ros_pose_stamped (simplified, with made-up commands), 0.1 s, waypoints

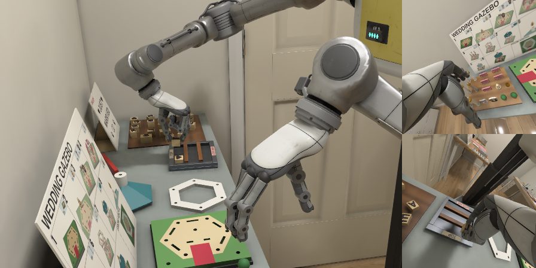R 462 -438 79, 3 -2 -100, -88 47 -4, 9, tips 16 33 134, 16 68 135, 7 48 67, -11 46 60. L 552 200 217, 0 0 -100, -100 0 0, 104, tips 9 10 133, 25 -112 135, 6 -113 135, -11 -113 131. Base. Camera 866 688 596, -36 -84 -39, -91 41 -5
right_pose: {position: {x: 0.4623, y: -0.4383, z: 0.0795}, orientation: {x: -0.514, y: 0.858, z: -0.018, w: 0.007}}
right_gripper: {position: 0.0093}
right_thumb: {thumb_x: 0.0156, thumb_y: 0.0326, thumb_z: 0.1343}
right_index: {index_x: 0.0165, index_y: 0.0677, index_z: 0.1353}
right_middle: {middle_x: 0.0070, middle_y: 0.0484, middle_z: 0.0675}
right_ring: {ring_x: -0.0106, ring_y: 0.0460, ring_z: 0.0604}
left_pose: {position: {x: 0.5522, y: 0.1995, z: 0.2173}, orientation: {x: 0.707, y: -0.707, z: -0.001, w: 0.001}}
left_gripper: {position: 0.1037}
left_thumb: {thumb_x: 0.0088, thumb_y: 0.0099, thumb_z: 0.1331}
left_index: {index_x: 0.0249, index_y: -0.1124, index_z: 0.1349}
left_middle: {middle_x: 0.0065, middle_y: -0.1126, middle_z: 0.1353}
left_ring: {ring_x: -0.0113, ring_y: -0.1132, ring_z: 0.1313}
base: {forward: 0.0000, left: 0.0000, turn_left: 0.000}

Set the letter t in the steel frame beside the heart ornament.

right_pose: {position: {x: 0.4619, y: -0.4294, z: 0.0735}, orientation: {x: -0.555, y: 0.832, z: -0.001, w: -0.004}}
right_gripper: {position: 0.0000}
right_thumb: {thumb_x: 0.0164, thumb_y: 0.0436, thumb_z: 0.1314}
right_index: {index_x: 0.0187, index_y: 0.0568, index_z: 0.1323}
right_middle: {middle_x: 0.0069, middle_y: 0.0479, middle_z: 0.0678}
right_ring: {ring_x: -0.0106, ring_y: 0.0452, ring_z: 0.0611}
left_pose: {position: {x: 0.5519, y: 0.1995, z: 0.2177}, orientation: {x: 0.707, y: -0.707, z: 0.000, w: 0.001}}
